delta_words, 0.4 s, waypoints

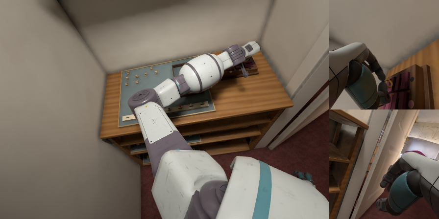R 462 980 150, 18 82 54, 57 -53 62, 30, tips 21 33 154, 30 83 155, 6 83 154. L 328 712 750, 7 84 53, -83 35 -44, 0, tips 24 -43 133, 27 -70 135, 9 -55 82. Base. Camera 1604, -15 83 53, 98 18 0

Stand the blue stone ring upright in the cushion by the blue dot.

R tipaway 0t500500500i500500500m500500500 L right 11 down 1 away 28 tipaway 4 cw 13 tipleft 11t500497499i500503498m500500500 B500500500
